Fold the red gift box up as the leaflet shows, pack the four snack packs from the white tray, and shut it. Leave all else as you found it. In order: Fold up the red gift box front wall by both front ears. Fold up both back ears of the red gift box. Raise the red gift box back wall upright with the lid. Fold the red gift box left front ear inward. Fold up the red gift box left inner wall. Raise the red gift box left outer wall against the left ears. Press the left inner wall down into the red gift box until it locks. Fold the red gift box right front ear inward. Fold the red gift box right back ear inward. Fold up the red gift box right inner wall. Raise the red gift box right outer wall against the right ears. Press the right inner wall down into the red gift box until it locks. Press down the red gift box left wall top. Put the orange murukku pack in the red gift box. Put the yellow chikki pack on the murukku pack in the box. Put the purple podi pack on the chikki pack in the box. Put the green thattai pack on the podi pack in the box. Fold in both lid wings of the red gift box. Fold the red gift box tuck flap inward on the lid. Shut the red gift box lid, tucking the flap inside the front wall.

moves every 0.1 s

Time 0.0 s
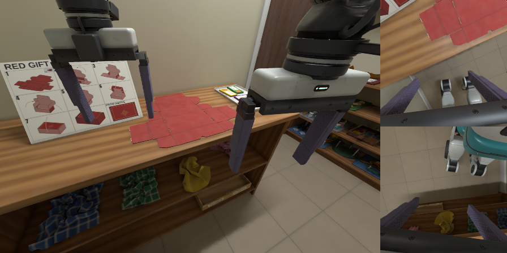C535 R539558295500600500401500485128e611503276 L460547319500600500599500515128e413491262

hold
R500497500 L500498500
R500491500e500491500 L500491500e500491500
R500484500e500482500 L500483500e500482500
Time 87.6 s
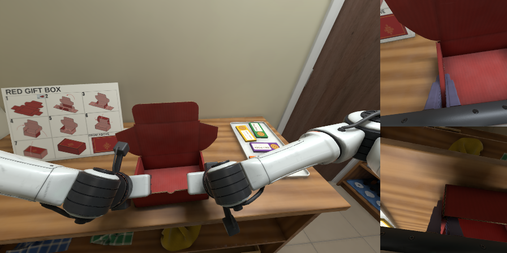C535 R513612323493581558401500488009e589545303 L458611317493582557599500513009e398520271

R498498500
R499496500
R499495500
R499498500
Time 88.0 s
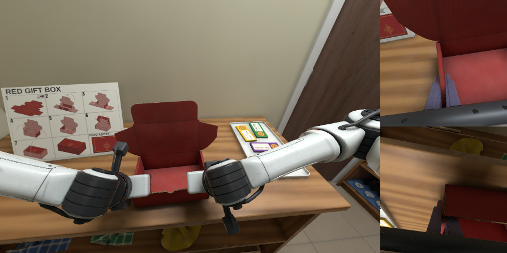C535 R513611323494582558401501488009e589545303 L458611317494582557599499512009e397520270

R498501500
R498503500
R498503500
R499504500
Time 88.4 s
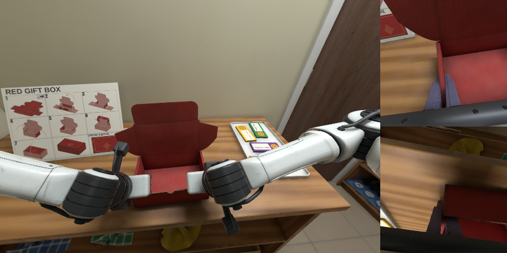C535 R513611323493582557401500488009e589545303 L458611317493582557599500513009e398520271

R499504500
hold
hold
hold
hold
R498504500
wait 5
L500501501
hold
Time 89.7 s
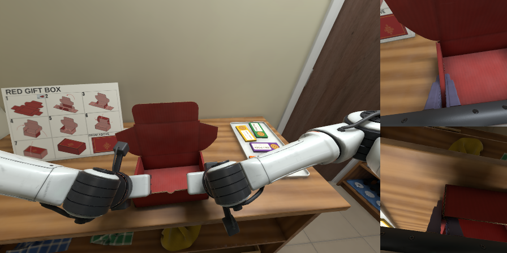C535 R513612323493581558401500488009e589546303 L458611317493582557599500513009e398520271

hold
R499503499
L500500500500500500500
hold
hold
hold
L500500500
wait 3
R500503500499501500507 L500500500500500500517
hold
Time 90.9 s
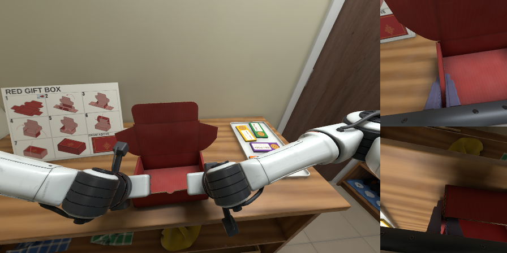C535 R513612323493581558401500488009e589546303 L458611317493582557599500512009e397520270

R500503500499500500500
hold
hold
hold
hold
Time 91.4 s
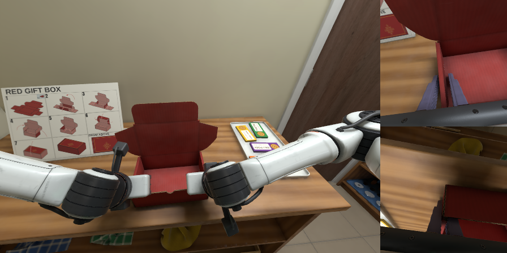C535 R512612323493581558401500488009e589546303 L458611317493582557599500512026e397520270

hold
L500498500
L501482499
L503463497
L503452495
